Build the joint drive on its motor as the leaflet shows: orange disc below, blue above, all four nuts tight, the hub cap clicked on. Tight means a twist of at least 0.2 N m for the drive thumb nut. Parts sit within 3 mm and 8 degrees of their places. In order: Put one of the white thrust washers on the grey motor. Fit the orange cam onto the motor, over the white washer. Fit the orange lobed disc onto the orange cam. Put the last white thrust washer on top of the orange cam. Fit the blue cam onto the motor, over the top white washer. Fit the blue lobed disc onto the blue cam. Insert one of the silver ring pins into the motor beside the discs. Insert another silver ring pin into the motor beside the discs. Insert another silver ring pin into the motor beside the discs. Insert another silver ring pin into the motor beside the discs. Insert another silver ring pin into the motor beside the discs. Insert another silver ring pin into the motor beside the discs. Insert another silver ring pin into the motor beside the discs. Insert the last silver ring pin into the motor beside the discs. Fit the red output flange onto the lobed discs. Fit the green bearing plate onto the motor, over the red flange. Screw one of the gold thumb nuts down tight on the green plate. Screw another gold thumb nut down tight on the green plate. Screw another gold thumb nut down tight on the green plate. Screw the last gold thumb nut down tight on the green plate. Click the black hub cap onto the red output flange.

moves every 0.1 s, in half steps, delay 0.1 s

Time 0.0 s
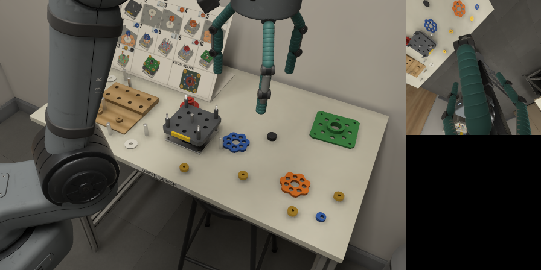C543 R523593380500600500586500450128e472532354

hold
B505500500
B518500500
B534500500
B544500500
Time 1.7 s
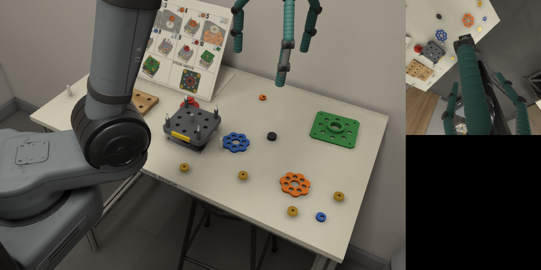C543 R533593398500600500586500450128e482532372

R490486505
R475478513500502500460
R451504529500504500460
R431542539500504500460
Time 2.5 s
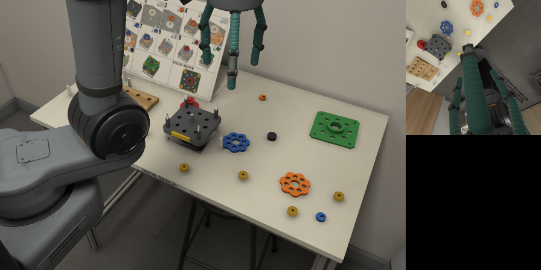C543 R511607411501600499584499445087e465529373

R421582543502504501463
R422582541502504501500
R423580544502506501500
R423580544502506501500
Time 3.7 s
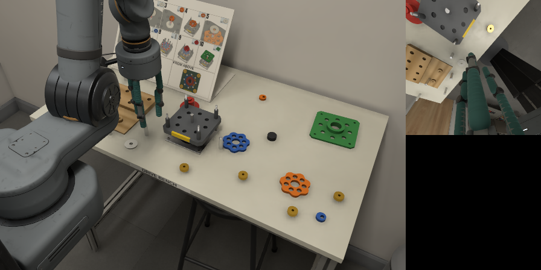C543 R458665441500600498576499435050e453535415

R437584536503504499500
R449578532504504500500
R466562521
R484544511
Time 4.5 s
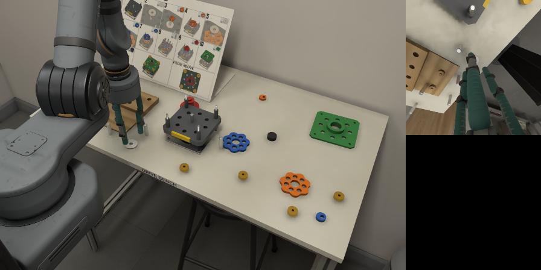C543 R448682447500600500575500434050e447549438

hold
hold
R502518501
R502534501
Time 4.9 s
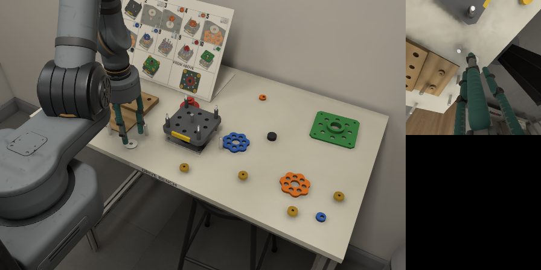C543 R449684447500600500575500434050e448550439

R500542500
R500540500
R498530499
R500514500
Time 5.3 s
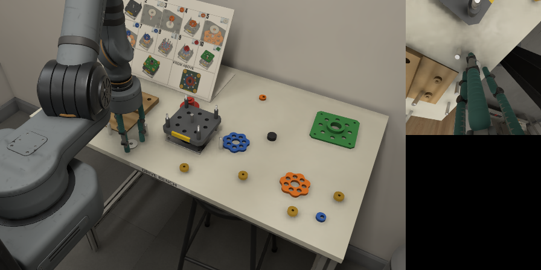C543 R449691447500600500575500433050e448558446

hold
hold
R500504500500500500490
R500504500500500500490
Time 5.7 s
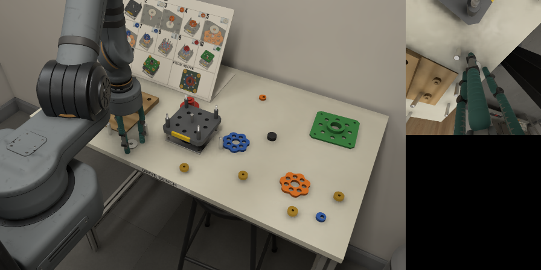C543 R449691447500600500575500433048e448558446

R500504500500500500490
R500504500500500500490
R502504501500500500490
hold
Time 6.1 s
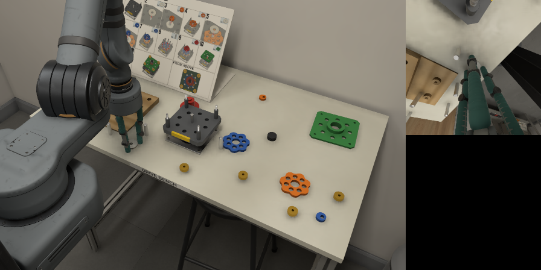C543 R448691446500600500575500433036e448558446

hold
hold
R501490503
R502468501
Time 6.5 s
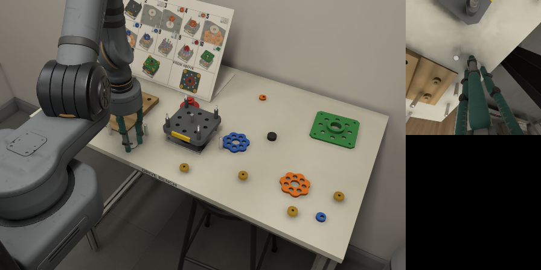C543 R449691447500600500575500433035e448557445

R506438499
R512410500
R527396505
R549396512
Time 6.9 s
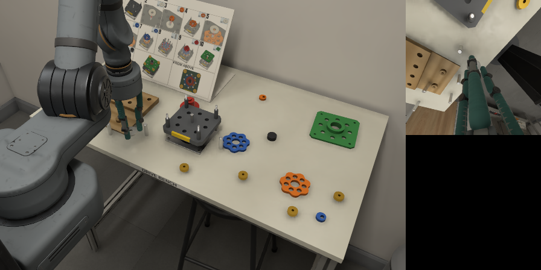C543 R452673447500600500575500434035e449543430

R575414519
R599440522
R613468526
R620492527
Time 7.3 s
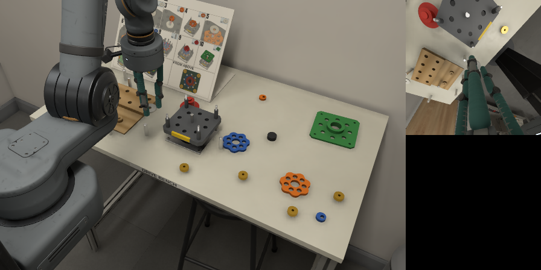C543 R471659451499600500575500434035e459538418

R615516527
R601534523
R572544517
R540544508
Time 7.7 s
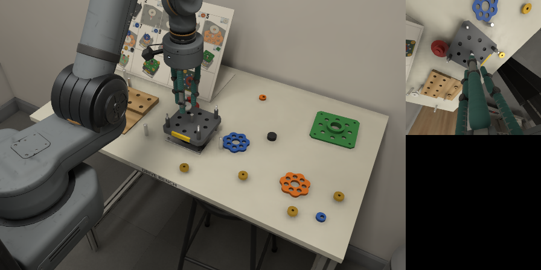C543 R493666456499600499575500434035e474546423

R514532504
R502514501
hold
hold
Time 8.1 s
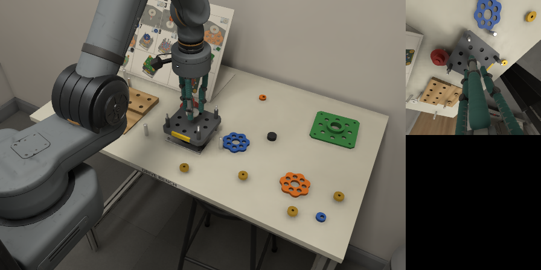C543 R494669456500600500575500434035e476548425

R500500500
R500502500
R500504500
R498506499
R498508499
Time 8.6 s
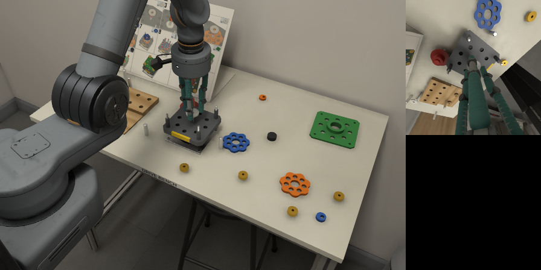C543 R494670456500600500575500433035e476549426

R500510500
R500510500
R500508500
hold
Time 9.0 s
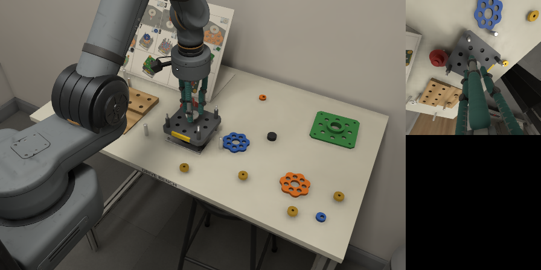C543 R494672456500600500575500433035e476550427

hold
hold
R500510500
R500520500
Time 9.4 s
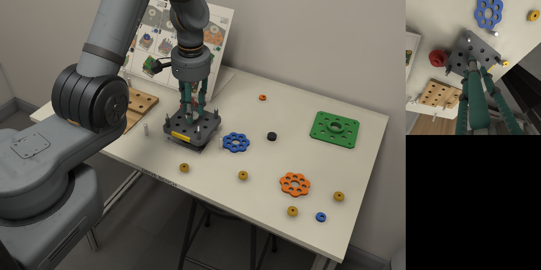C543 R494673456500600500575500434035e477550427

R500526500
R500524500
R500516500
R500508500
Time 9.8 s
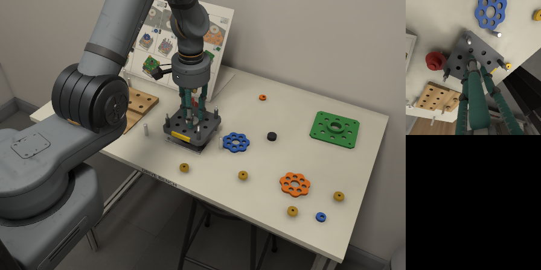C543 R493678456500600500575500434035e478553430

R500502500
hold
hold
R500500500500500500510
hold
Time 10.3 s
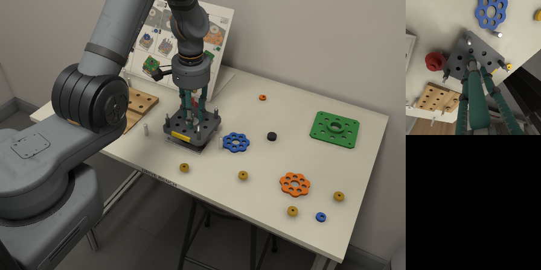C543 R493678456500600500575500433038e478553430

hold
hold
R500490500
R502470501
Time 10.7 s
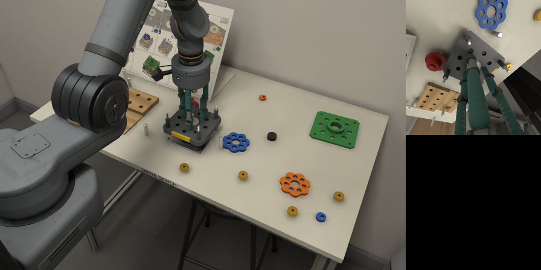C543 R494676456500600500575500433046e478553429

R509444508503498499500
R523424517504492498500
R544428532509484494470
R568450554514478490500
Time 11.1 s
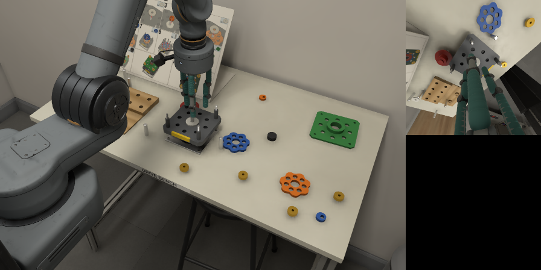C543 R500662461503600505580501440043e476546422

R585478567516472486500
R592504572517470485500
R591520573517470485500
R592530572518470483500
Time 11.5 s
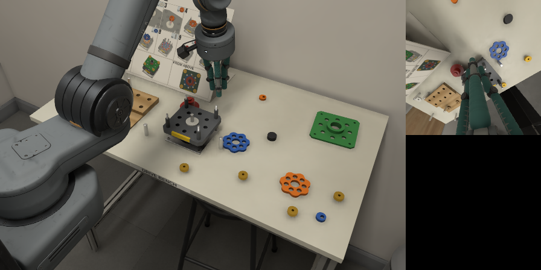C543 R520663476511598518591497459016e484553424

R590536571517470480500
R589538569517472477500
R585540572517472477500
R586544570515474479500
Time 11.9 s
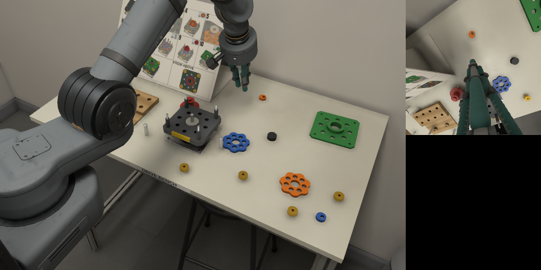C543 R539672491520593531597487478016e493566429

R581546567514476481500
R572546559512480481500
R553540547510486485500
R533532535506492490500
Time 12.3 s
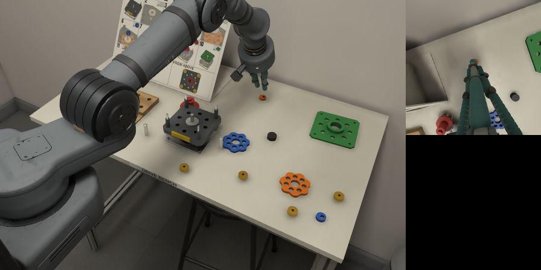C543 R553681501525589539597477489016e500585432

R518522521
R506512509
R502504501503500499500
R500500500
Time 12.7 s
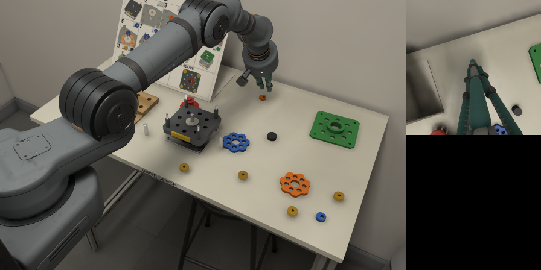C543 R554683503526588540597476490016e501590433

hold
hold
hold
R500516507
R501532513
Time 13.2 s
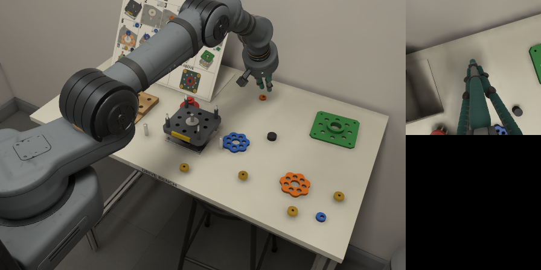C543 R554683503526588541597476490016e501592433

R501536513
R501528506498500499500
R488516481497500501500
R474506458496500502500
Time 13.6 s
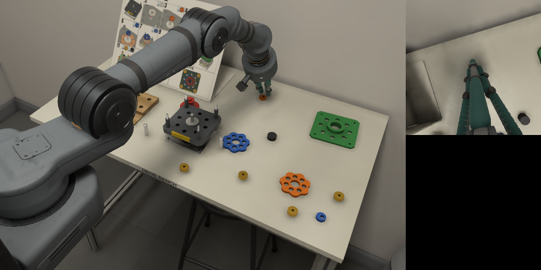C543 R554690505526588540597476490015e501597435

R469500448493500503500
R467500447492500505500
R466502446491500506500
R466502446491500506500
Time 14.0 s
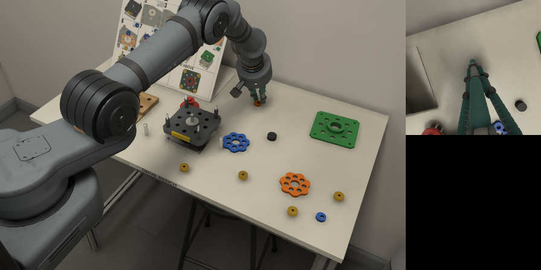C543 R547690494524590536597478491016e501585431

R467500447491500506500
R467500447490500505500
R472502454492500505500
R479502466495500504500
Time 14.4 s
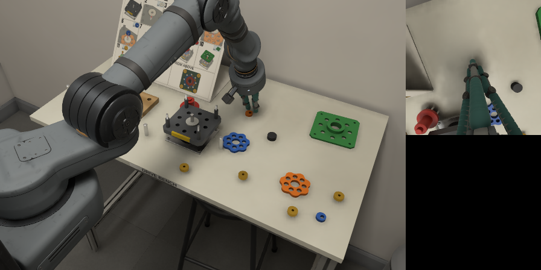C543 R539690482520593531598481492016e500577428

R487502480495500504500
hold
R500500500
hold
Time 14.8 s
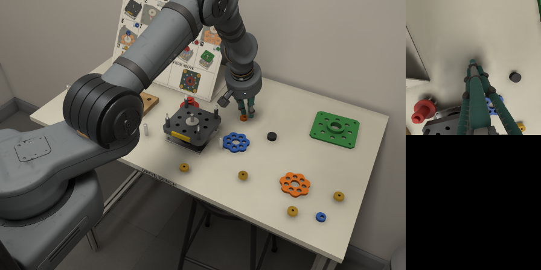C543 R537690479519594529598483493016e500576428

hold
hold
R501500503
R501500506
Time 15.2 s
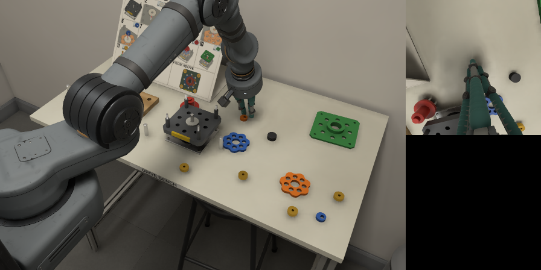C543 R538690479519594529598483493016e500576428

R502500504
hold
R498490496498508503500
R494480491496518510520
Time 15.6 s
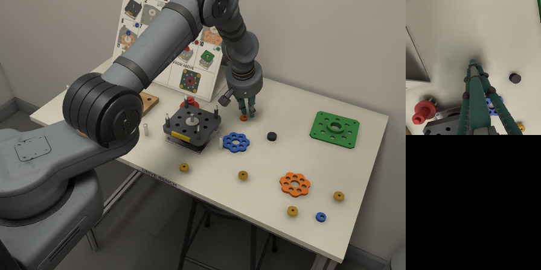C543 R538690479518594528598483492016e500575428

R490478489492534516500
R490482489489548521500
R490486489485558524500
R490488489482562524500
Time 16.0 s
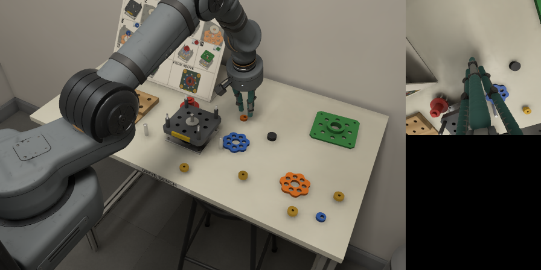C543 R536686477512598518594495465034e498575431

R492488490482558522500
R492492490483550515500
R493500493486538510500
R495504497491524506500
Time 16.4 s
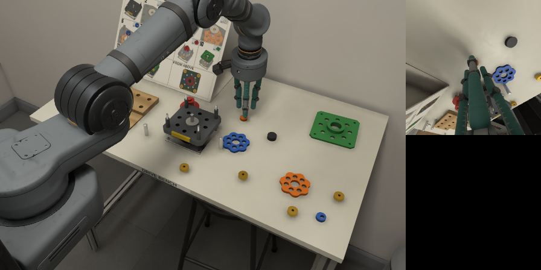C543 R534683475502600503572501431036e498582434

R497504498495512504500
hold
R501500498
hold
